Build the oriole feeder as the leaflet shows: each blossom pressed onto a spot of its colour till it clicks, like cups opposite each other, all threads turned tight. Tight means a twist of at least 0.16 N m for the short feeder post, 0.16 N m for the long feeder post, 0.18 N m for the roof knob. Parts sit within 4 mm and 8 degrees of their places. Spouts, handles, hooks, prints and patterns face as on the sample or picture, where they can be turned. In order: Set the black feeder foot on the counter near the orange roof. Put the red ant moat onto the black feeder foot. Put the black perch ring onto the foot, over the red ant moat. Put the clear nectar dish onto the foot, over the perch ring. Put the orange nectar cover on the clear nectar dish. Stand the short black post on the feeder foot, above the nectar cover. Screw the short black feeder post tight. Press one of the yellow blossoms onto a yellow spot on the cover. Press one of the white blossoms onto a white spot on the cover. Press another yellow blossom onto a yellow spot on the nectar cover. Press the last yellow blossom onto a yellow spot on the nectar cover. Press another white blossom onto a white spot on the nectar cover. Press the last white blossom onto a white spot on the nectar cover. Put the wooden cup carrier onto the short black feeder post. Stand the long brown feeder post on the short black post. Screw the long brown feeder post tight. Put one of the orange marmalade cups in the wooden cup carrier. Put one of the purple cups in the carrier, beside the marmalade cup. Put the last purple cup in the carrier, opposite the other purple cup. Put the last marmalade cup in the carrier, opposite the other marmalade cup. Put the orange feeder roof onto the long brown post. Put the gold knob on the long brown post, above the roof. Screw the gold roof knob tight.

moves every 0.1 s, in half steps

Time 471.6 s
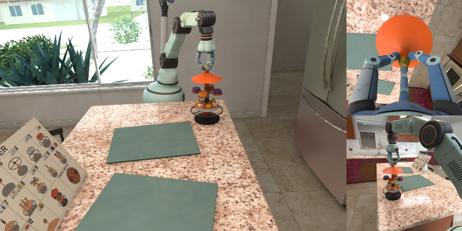C524 R540585595500600500589501454022t500480646i516509646m483509645e512537675

R501500498499598498500
R499500498500600500500
R499500498500598500500
R499500498500598500500
R499500498499590498500
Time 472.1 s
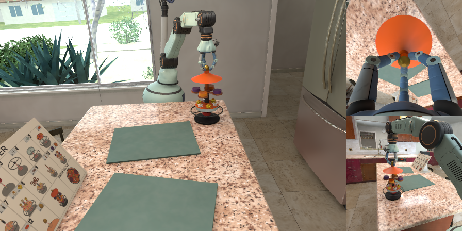C524 R540585595500600501515501401022t500480646i516509646m483509645e512538675

R499500498499556498500
R499500498500520500500
hold
hold
R499500498500508500500t500512494i486492492m513493493
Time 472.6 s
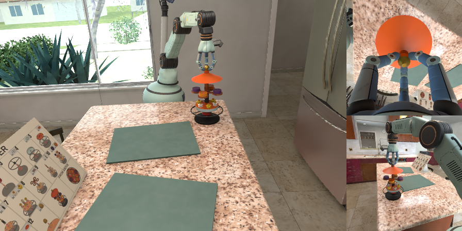C524 R540585595500600501490501400022t500480646i516509646m483509645e512538675

R499500498500514500500t500520490i477487485m522488487
R499500498500516500500t500523487i473485481m526486483
R499500498500516500500
R501500498500516500500
R501500498498518501500
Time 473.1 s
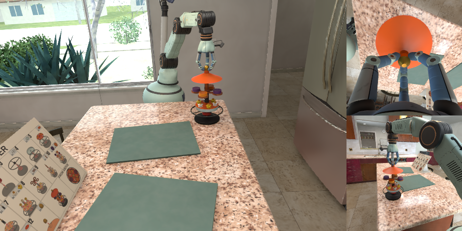C524 R540585595500600501475501403020t500481645i516509645m484508645e512538675

R499500498498518501500
R499500498500516500500
R499500498500516500500
R499500498500518500500
R501500498500518500500
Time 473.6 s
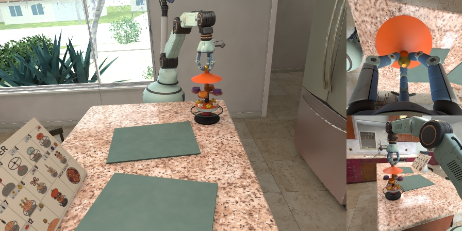C524 R540585595500600501459500409020t500481645i515509645m484508645e512537675

R501500498500516500500
R499500498500516500500i474484481m526488483
R499500498500516500500
R499500498500518500500
R499500498500518500500
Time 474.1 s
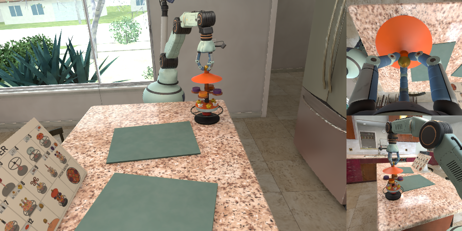C524 R540585595500600501445501417020t500481645i516509645m484508645e512538675

R499500498500516500500
R501500498500516500500
R501500498500518500500
R499500498500516500500i474483482m527489484
R499500498498510501500
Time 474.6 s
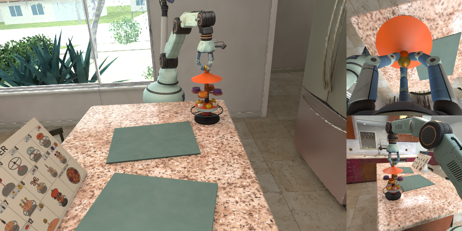C524 R540585595500600501432501427020t500481645i516509645m484508645e512538675

hold
hold
hold
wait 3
R501500498500506500500
R501500498500514500500
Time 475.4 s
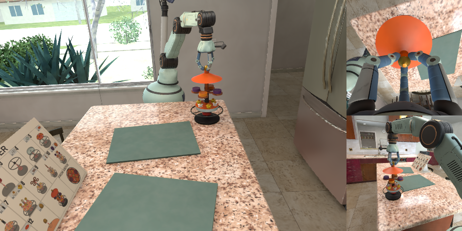C524 R540585595500600500429500429020t500482645i516509645m484509645e512537675

R499500498500516500500
R499500498500516500500
R499500498500518500500
R499500498500518500500
R499500498500516500500
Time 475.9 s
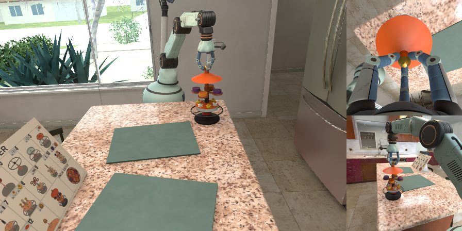C524 R540585595500600500418500442021t500481645i517508645m485510645e512537675

R499500498500516500500i472485481m525486484
R499500498499518498500
R499500498499518498500
R499500498500516500500i472487481m523484483
R499500498500516500500t500516492i477492487m517487489
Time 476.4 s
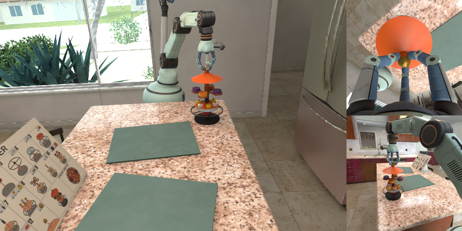C524 R540585595500600500410500456020t500482645i517506645m486512645e512537675

R499500498500516500500i477493487m516486489
R499500498500518500500t500518491i475492485m519484487
R499500498500518500500t500515493i479494489m515487490
R500500500500518500500i479494489m516487490
R500500500500518500500
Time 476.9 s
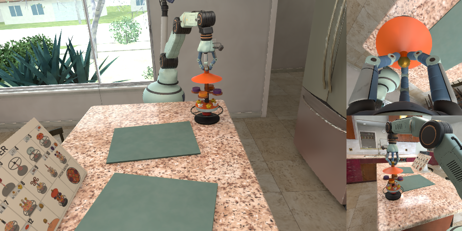C524 R540585595500600500404500472021t500482645i516507645m484511645e512537675

R500500500500516500500i479494489
R500500500500516500500
R500500500500516500500
R500500500500510500500i479495489m516486490
hold
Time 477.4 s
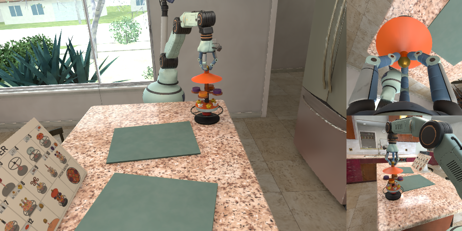C524 R540585595500600500401500485021t500482645i516507645m484511645e512537675

hold
Rt500517491i476493486m519484487
Rt500519490i474491484m522482485
Rt500521488i471490481m524481482
hold
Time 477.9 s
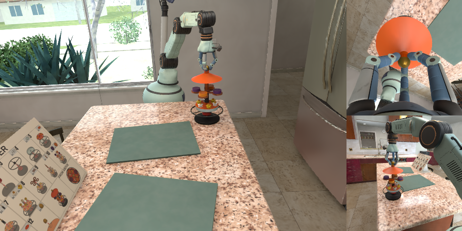C524 R540585595500600501401500485020t500482645i515508645m484510645e512538675

Ri472490482
hold
hold
R498500501500506500500
R498500501500512500500
R500500500500514500500i471491482m524481482
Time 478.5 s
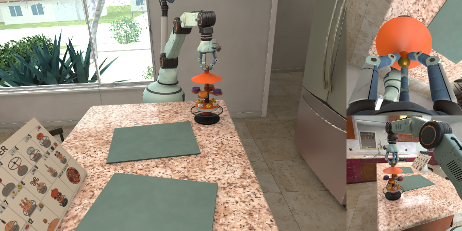C524 R540585595500600501400500491020t500482645i515508645m484510645e512538675

R500500500500514500500
R500500500500514500500
R500500500500516500500
R498500501500516500500
R498500501500514500500
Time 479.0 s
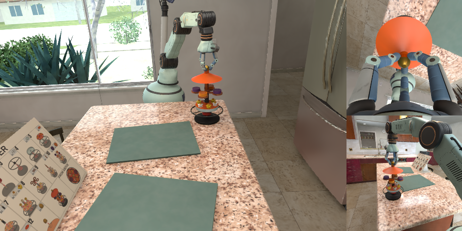C524 R540585595500600501400500504020t500482645i515507645m484510645e512538675

R500500500500514500500
R500500500499514498500i471493482m524479482
R501500502499514498500
R501500502500514500500
R500500500500514500500
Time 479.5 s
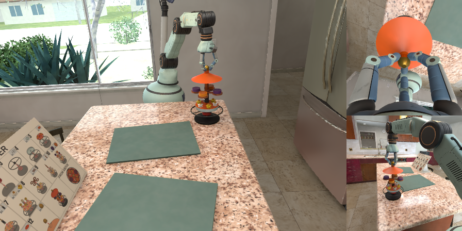C524 R540585595500600501401500517020t500482645i515508645m483510645e512538675

R500500500500514500500
R501500502498514501500
R501500502498514501500
R501500502500516500500
R500500500500516500500
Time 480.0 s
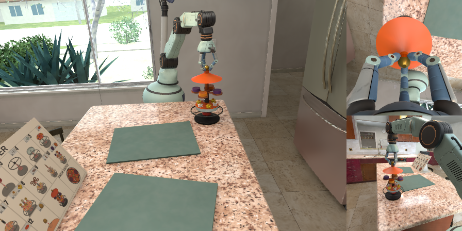C524 R540585595500600500404500530020t500482645i515508645m483510645e512537675

R500500500500514500500
R501500502500514500500
R501500502500514500500
R500500500500514500500t500520489i470494482m524479481
R501500502500510500500
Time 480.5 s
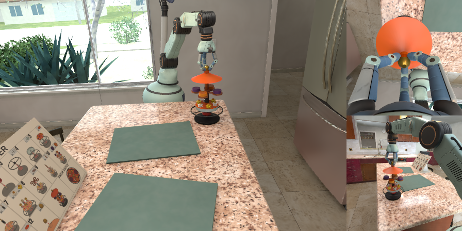C524 R540585595500600501409500541020t500482645i515508645m484510645e512538675

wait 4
Rm524478480
hold
hold
R500500500500506500500
R500500500500512500500
R501500502500514500500i470495482m523478481
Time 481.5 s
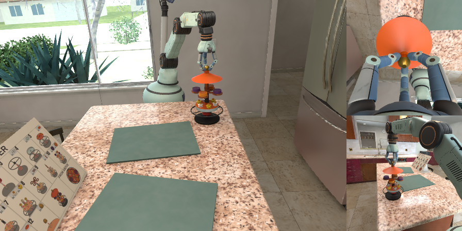C524 R540585595500600501410499545020t500482645i515508645m484510645e512538675

R501500502500514500500
R501500502500516500500m524477480
R501500502500516500500
R501500502500514500500i470495482m523477481
R501500502500514500500
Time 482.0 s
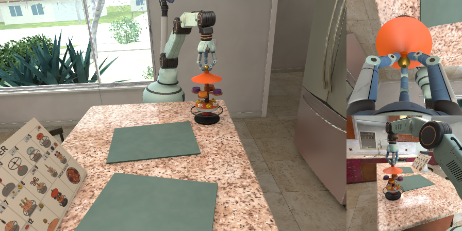C524 R540586595500600501417499555020t500482645i515508645m484510645e512538675

R501500502500514500500
R502500501500514500500
R502500501500516500500i469497483m523476480
R501500502499514498500
R501500502499510498500
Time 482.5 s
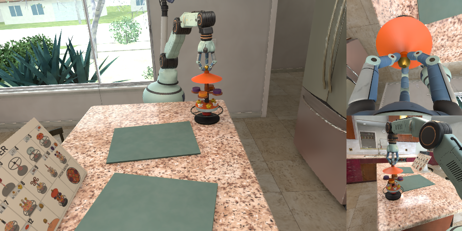C524 R540586595500600501424500565020t500483645i516506645m484512645e512538675

Ri469499483m521474481
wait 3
Rt500519490i469501483
hold
Ri468501483m521473481
hold
R502500501
Rt500514493i475499487m519480485
Rt500505498i492499497m506493497
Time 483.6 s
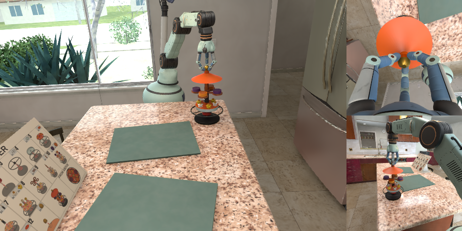C524 R540585595501600501425500566020t500482645i516506645m485512645e512538675

Rt500499500i501501500m499500500
Rt500497500i502502500m497501500
Rt500495500i503503500m495501500
R500500500t500493500i505506500m493501500
Rt500494501i506507501m494501501
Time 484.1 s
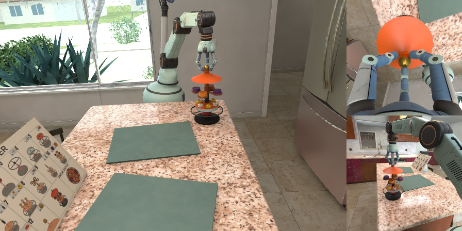C524 R540585595501600501425500566033t500475645i521510645m479514646e512538675

Ri504505501
Rt500498501
hold
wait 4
R500484500t500487500i510506500m489506500
R501466502t500482500i515509500m485508500
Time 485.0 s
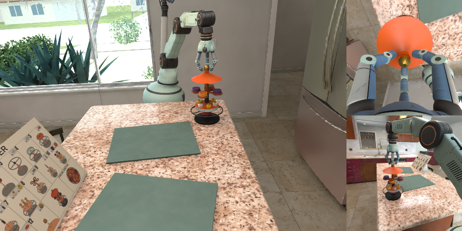C524 R540584595501600501425500567044t500470646i526515646m474515647e512538675

R497442505t500485500
R494428514
R486434537m497502500
R476450563501500502500
R468476584
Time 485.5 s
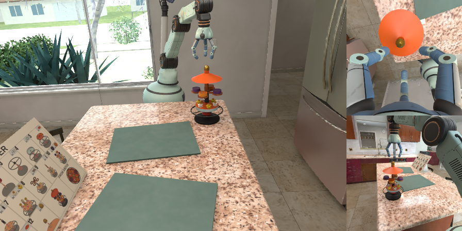C524 R537568602500600501425500567073t500455646i539522646m462522647e510532680

R464500593
R465514591
R467518582
R476516561
R484510540
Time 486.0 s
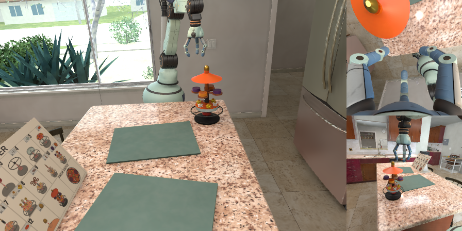C524 R528571625500600500425500567073t500455646i539522646m461522647e503517707

R493506519
hold
hold
hold
R500500500498500501500
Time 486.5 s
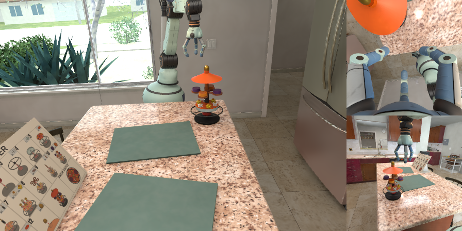C524 R527572627500600501425499567073t500455646i539522646m461522647e502516709

hold
hold
hold
hold
hold
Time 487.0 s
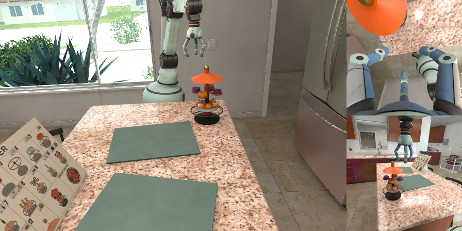C524 R527572627500600500425500567073t500455646i539522646m461522647e502516710

hold
hold
hold
hold
hold
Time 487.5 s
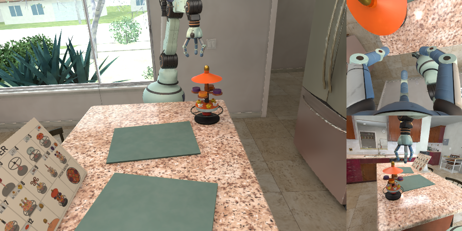C524 R527572627500600500425500567073t500455646i539522646m461522647e502516710

done
